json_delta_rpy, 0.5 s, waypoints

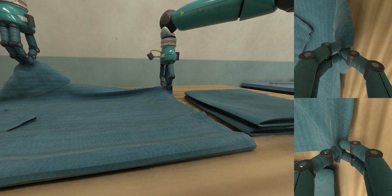R 612 -86 57, 0 -1 -100, 98 18 0, 0, tips 0 -14 145, 12 2 146, -12 3 146. L 549 409 154, -1 1 -100, 98 18 0, 0, tips 0 5 146, 12 -8 147, -12 -8 147. Base. Head 0 15. Camera 181 0 115, 97 0 -26, 0 -100 0

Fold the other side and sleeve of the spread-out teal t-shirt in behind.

{"right": {"position": {"x": 0.0, "y": 0.1, "z": 0.0}, "thumb": {"thumb_x": 0.0, "thumb_y": 11.9, "thumb_z": -5.0}, "index": {"index_x": 0.0, "index_y": -9.9, "index_z": -4.6}, "middle": {"middle_x": 0.0, "middle_y": -8.1, "middle_z": -3.9}}, "left": {"position": {"x": -0.7, "y": 0.3, "z": -0.5}, "thumb": {"thumb_x": 0.0, "thumb_y": -14.8, "thumb_z": -7.7}, "index": {"index_x": 0.0, "index_y": 12.2, "index_z": -5.0}, "middle": {"middle_x": 0.0, "middle_y": 10.6, "middle_z": -4.6}}, "base": {"forward": -58.3, "left": -9.8, "turn_left": -0.1}, "head": {"pan": -0.1, "tilt": 0.0}}
